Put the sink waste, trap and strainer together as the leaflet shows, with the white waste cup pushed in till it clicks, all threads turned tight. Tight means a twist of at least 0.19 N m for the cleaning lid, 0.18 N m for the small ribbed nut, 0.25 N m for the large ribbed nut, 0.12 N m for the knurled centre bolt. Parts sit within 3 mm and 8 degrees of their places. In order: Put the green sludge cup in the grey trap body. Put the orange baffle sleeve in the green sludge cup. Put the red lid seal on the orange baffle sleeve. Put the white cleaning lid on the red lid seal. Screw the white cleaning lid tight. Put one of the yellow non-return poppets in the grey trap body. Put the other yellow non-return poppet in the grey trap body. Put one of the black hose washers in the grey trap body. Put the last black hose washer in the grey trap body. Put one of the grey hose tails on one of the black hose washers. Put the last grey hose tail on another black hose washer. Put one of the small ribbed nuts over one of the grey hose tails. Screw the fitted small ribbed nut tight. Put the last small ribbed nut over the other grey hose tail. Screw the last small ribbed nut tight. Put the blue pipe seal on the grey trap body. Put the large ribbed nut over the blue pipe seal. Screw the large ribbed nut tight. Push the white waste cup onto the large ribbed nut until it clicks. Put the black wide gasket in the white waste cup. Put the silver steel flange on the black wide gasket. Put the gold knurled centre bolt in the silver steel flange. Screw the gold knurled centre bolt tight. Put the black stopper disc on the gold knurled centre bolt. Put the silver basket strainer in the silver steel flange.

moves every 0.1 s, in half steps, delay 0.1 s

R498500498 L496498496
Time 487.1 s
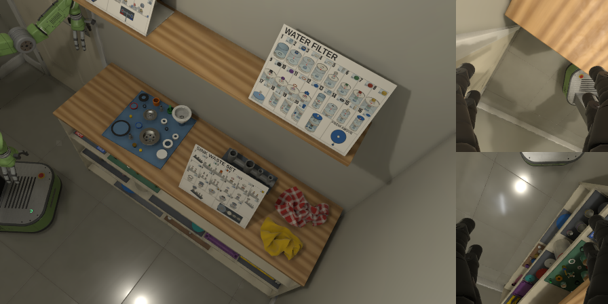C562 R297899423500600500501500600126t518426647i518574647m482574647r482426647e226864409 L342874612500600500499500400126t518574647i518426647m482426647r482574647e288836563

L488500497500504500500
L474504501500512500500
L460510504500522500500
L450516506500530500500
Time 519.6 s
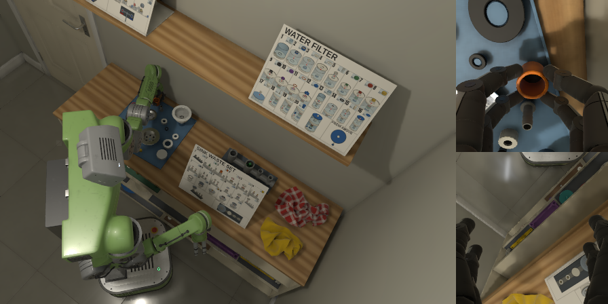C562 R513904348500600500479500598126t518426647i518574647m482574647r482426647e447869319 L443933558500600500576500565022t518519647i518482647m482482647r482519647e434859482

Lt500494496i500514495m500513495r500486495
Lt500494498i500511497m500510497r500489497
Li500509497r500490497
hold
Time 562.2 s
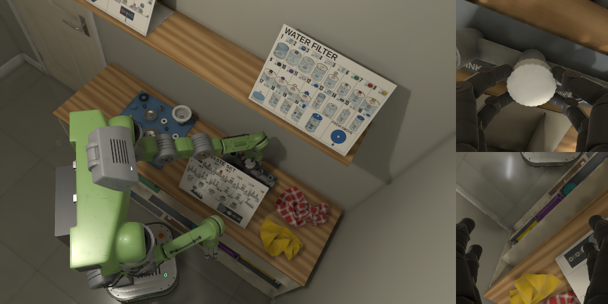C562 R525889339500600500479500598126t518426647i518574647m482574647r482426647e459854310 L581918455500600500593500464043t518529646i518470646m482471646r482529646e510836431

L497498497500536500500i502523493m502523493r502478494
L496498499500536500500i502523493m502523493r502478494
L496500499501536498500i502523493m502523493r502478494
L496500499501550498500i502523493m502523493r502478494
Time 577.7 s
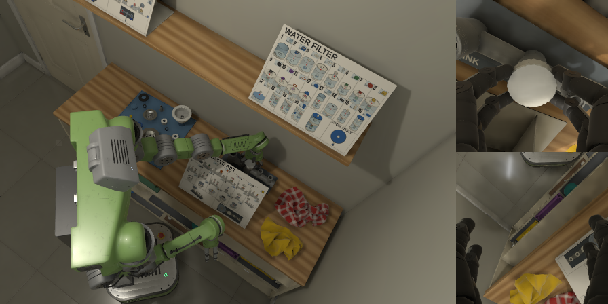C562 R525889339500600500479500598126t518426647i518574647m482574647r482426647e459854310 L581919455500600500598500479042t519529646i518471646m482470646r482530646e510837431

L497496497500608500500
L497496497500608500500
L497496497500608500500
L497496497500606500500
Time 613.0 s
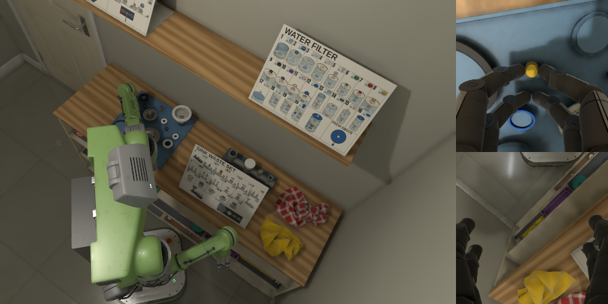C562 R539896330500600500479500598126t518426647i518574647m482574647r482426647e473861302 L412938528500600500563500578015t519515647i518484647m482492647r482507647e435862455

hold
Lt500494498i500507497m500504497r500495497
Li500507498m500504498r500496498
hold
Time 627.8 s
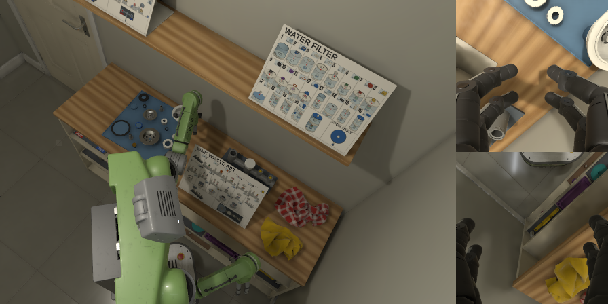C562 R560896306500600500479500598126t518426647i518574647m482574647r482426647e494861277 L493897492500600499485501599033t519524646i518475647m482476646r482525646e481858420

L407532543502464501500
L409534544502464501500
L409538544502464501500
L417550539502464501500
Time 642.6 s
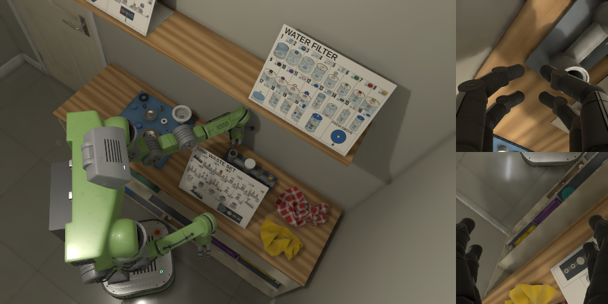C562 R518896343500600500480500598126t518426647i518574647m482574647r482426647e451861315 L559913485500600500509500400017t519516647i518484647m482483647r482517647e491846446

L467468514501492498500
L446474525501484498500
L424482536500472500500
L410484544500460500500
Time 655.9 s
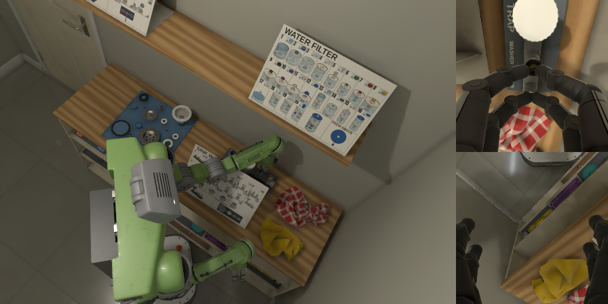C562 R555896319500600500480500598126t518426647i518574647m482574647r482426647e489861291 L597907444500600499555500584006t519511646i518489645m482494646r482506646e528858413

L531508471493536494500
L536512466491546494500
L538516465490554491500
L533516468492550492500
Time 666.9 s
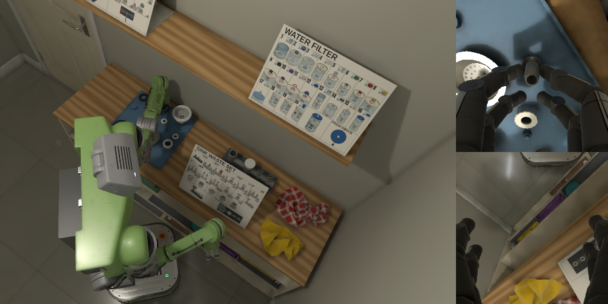C562 R527896338500600500479500598126t518426647i518574647m482574647r482426647e461861309 L454935542500600500594500534013t519514647i518485647m482487647r482513647e446861466

Lt499500500i500501500m500506500r500494500
Lt500500499m500506499r500494499
Lt500496498i500505498m500504498r500496498
Lt500492497i500510496m500507496r500493496
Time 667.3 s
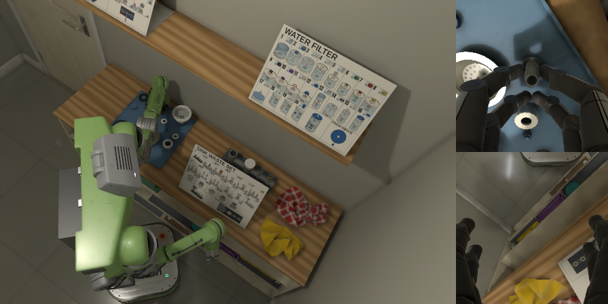C562 R527896338500600500479500598126t518426647i518574647m482574647r482426647e461861309 L454935542500600500594500534013t518514647i518485647m482493647r482507647e446862465

Lt500490497i500512495m500509495r500491495
Lr500492496
Li500512496
hold
Lt500493497
L499496498
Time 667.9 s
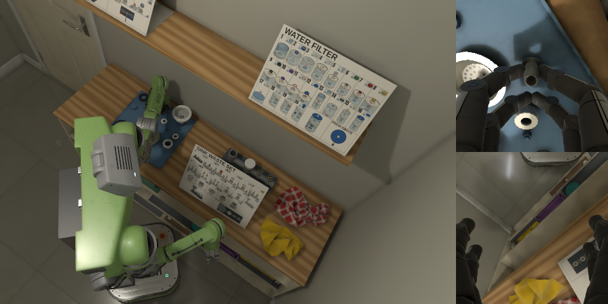C562 R527896338500600500479500598126t518426647i518574647m482574647r482426647e461861309 L454935542500600500594500534011t518512647i518486647m482494645r482506646e446862465

L499490498
L499478498
L504462495
L509448490
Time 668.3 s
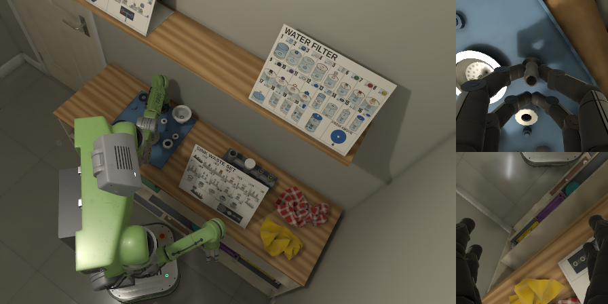C562 R527896338500600500479500598126t518426647i518574647m482574647r482426647e461861309 L454931542500600500594500534011t518512647i518486647m482494645r482506646e446861465

L519430484
L527416478
L534404476
L541402472
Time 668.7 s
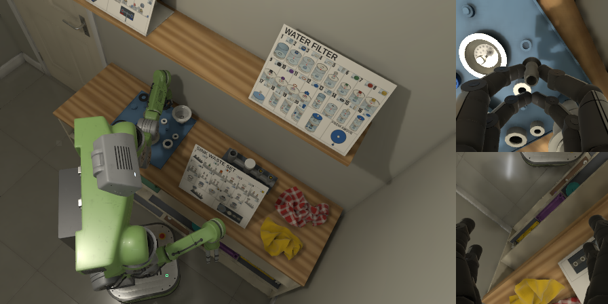C562 R527896338500600500479500598126t518426647i518574647m482574647r482426647e461861309 L459914538500600501594500534011t518512647i518486647m482494645r482506646e448858461

L557422460
L574448450
L587470441
L594482437
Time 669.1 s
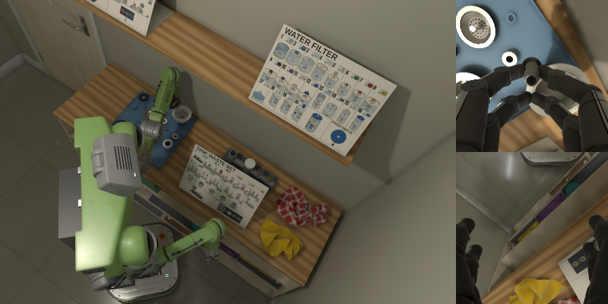C562 R527896338500600500479500598126t518426647i518574647m482574647r482426647e461861309 L474902528500600501594500534011t518512647i518486647m482494645r482506646e454855455

L597490435
L594492437
L594492437
L595492435
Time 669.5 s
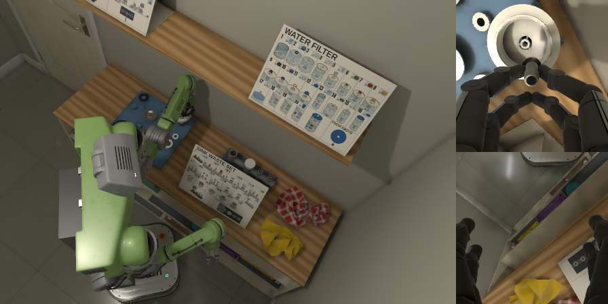C562 R527896338500600500479500598126t518426647i518574647m482574647r482426647e461861309 L495900515499600501594500534011t518512647i518486647m482494645r482506646e462857448

L595492435
L595496435
L594496437
L594498437
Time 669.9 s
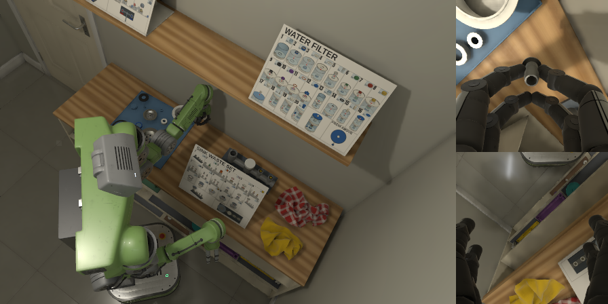C562 R527896338500600500479500598126t518426647i518574647m482574647r482426647e461861309 L516899502499600500594501534011t518512647i518486647m482494645r482506646e470857443

L592498436
L592498436
L594500437
L594502437
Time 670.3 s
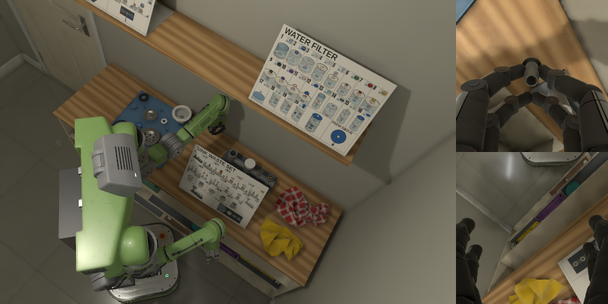C562 R527896338500600500479500598126t518426647i518574647m482574647r482426647e461861309 L534899490499600500594501534011t518512647i518486647m482494645r482506646e477857440

L592508436
L592514436
L592520438
L587522441501500496500
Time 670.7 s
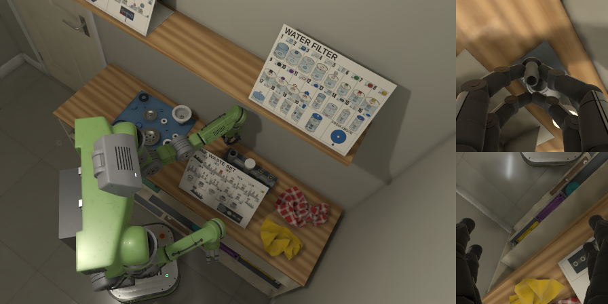C562 R527896338500600500479500598126t518426647i518574647m482574647r482426647e461861309 L556903475498600500594501534011t518512647i518486647m482494645r482506646e492855437

L574520448
L562516457
L546512469
L531508479
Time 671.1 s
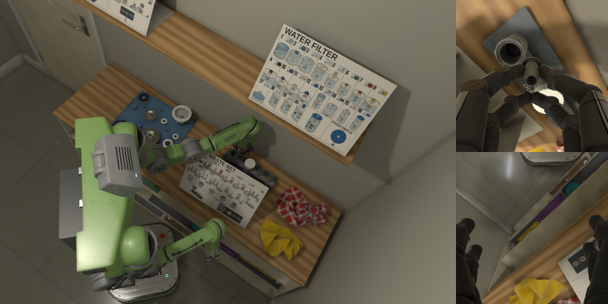C562 R527896338500600500479500598126t518426647i518574647m482574647r482426647e461861309 L571907466499600500594501534011t518512647i518486647m482494645r482506646e501853434

L516504488i499512495
hold
hold
Li499512495
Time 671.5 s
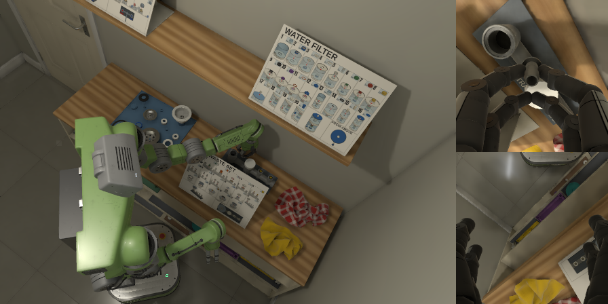C562 R527896338500600500479500598126t518426647i518574647m482574647r482426647e461861309 L573908464500600500594500534011t518513647i518486647m482494645r482506646e502852433

Li499512496
Li499512496
L498498501i499512496
Li499512495
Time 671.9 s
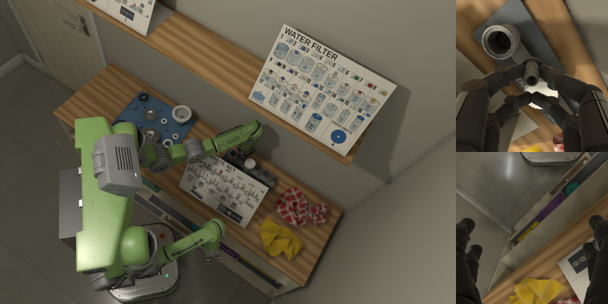C562 R527896338500600500479500598126t518426647i518574647m482574647r482426647e461861309 L573908465500600500594500534011t518513647i518486647m482494645r482506646e502852433

Li499512495
L496498499i499512495
Li499512495
Li498512495
Li498512496 B502497500
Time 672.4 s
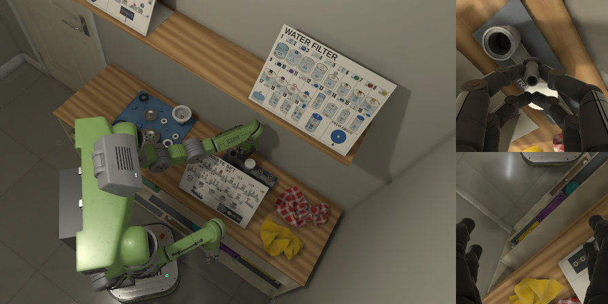C562 R527896338500600500479500598126t518426647i518574647m482574647r482426647e461861309 L573908465500600500594500534011t518513647i518486647m482494645r482506646e502852433

Li498512496 B510487500
Li498512496 B519474501
Li498512495 B525465501
Li498512495 B525464500
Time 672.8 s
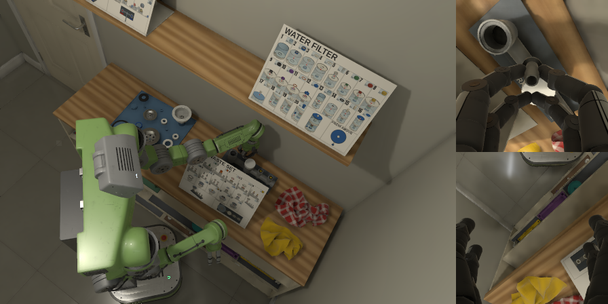C562 R532895333501600499479501598126t518426647i518574647m482574647r482426647e469861302 L578908461501600500594499534011t518513647i518486647m482494645r482506646e511852426

Li498512495 B520471500
Li498512495 B511484500
Li498512495
Li498512495
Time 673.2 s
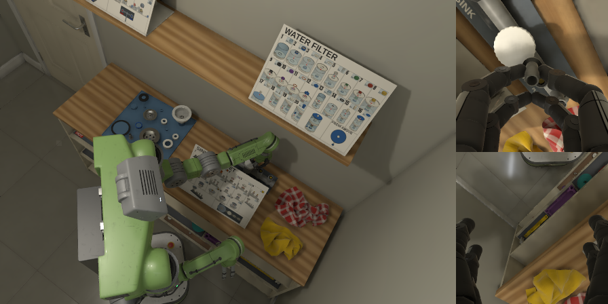C562 R545897321499600501479499598126t518426647i518574647m482574647r482426647e476861294 L591908448499600501594500534010t518513647i518486647m482494645r482506646e517853419

Li498511495
Li498511495
Li498511496
Li498512496
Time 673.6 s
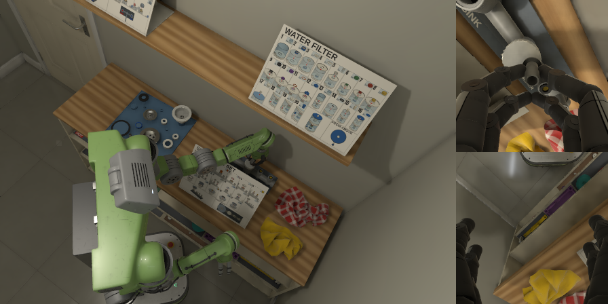C562 R541896325500600499479501598126t518426647i518574647m482574647r482426647e476861295 L587908452501600500594499534011t518513647i518486647m482494645r482506646e517852419

Li498512496
Li498512495
Li498512495
Li498512495
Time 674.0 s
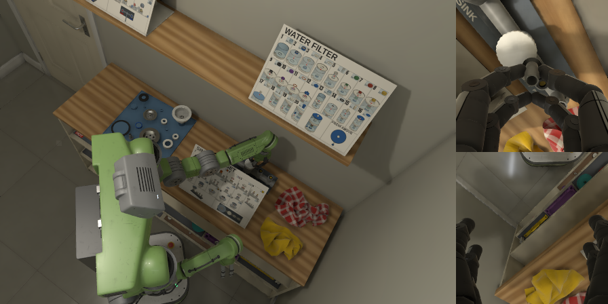C562 R543896323500600500479500598126t518426647i518574647m482574647r482426647e476861295 L589908450500600501594500534011t518513647i518486647m482494645r482506646e518852419

L499500498i498512495
L510502488i498511495
L519504478500502500500i498511496
L524506472500504500500i498511496
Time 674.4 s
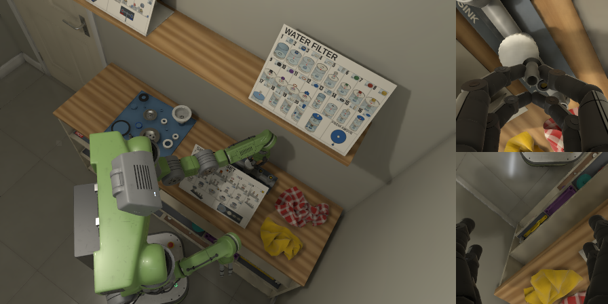C562 R542896324500600500479500598126t518426647i518574647m482574647r482426647e476861295 L589908450500600500594500534011t518513647i518486647m482494645r482506646e519852419

L526508466500506500500i498512496
L526508468501506498500i498512496
L520510472i498512495
L511510482500502500500i498512495
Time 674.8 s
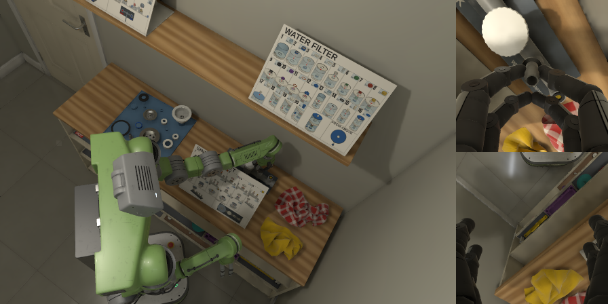C562 R542896324500600500479500598126t518426647i518574647m482574647r482426647e476861295 L595910443500600500595500530011t518513647i518486647m482494645r482506646e523850416

L507508491500502500500i498512495
Li498511495
L499500498499502498500i498511495
Li498511496
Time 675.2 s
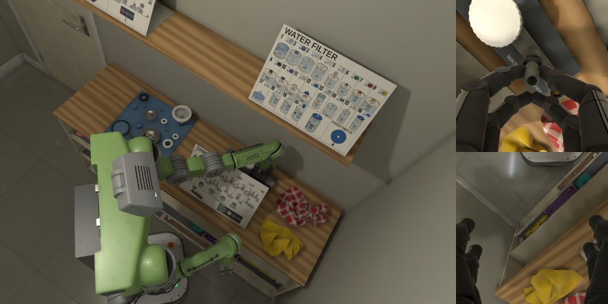C562 R542896324500600500479500598126t518426647i518574647m482574647r482426647e476861295 L597912442500600500596500529010t518513647i518486647m482494645r482506646e524849416

Li498512496
Li498512496
Li498512496
L499496498i498512495
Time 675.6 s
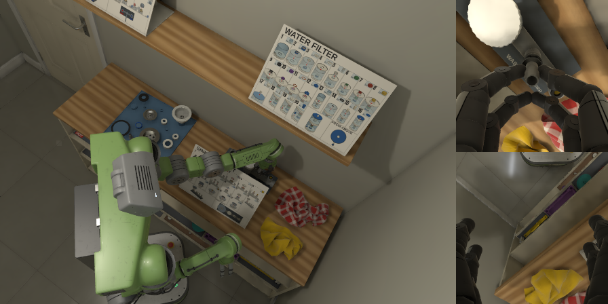C562 R542896324500600500479500598126t518426647i518574647m482574647r482426647e476861295 L597912442500600499596500529011t518513647i518486647m482494645r482506646e523849416

Li498512495
Li497512495
Li497512495
Li497512496
Li497511496
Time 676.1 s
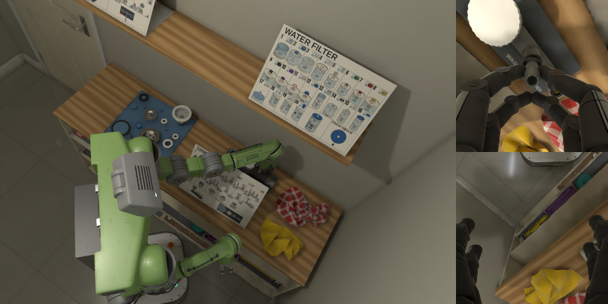C562 R542896324500600500479500598126t518426647i518574647m482574647r482426647e476861295 L597912441500600499596500529010t518513647i518486647m482494645r482506646e523849416

L499502498i497511495
L499506498502500501500i497512495
L499512498i497512495
L499516498i497512496
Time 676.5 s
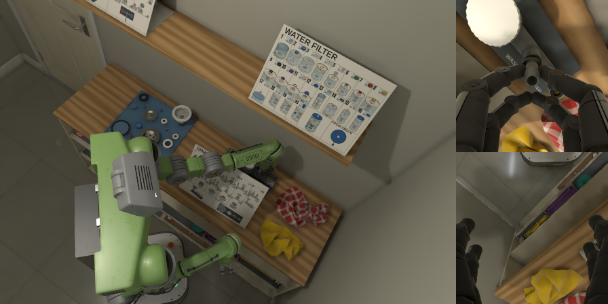C562 R542896324500600500479500598126t518426647i518574647m482574647r482426647e476861295 L597913441500600500596500529011t518513647i518486647m482494645r482506646e524849415

L498514499i497511496
L498508499i497512496
Li497512495
Li497512495
